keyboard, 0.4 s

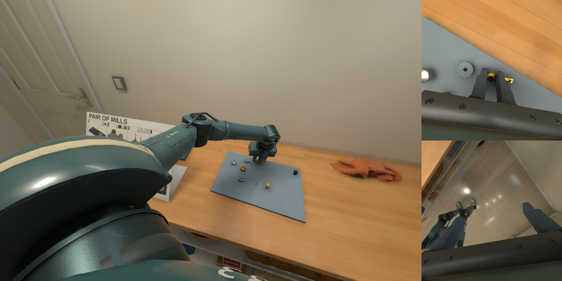R 636 186 -239, 0 100 0, 68 0 -73, 110. L 229 529 550, 2 94 34, 100 0 -7, 18. Base. Head 47 37. Camera 1440, 0 60 80, 100 0 0

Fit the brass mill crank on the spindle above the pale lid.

L> a50 r45 w12 q10 x8
